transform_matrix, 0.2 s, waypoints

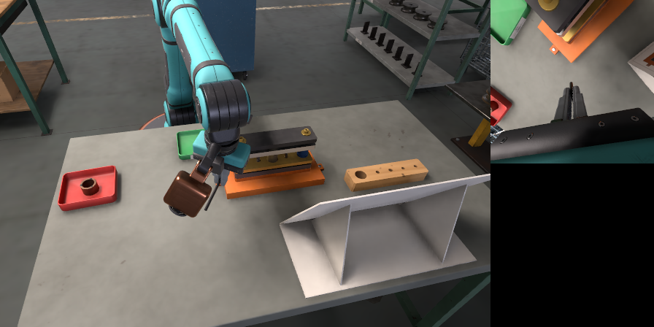R 767 293 132, -14 -7 -99, 25 96 -11, 5. Camera 1274 381 668, -72 -5 -69, -8 100 1
matrix: -0.957 0.251 -0.145 0.767 0.263 0.962 -0.074 0.293 0.121 -0.109 -0.987 0.132; gripper: 0.005

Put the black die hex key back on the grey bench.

matrix: -0.434 0.877 -0.207 0.807 0.887 0.457 0.074 0.286 0.159 -0.152 -0.976 0.102; gripper: 0.000
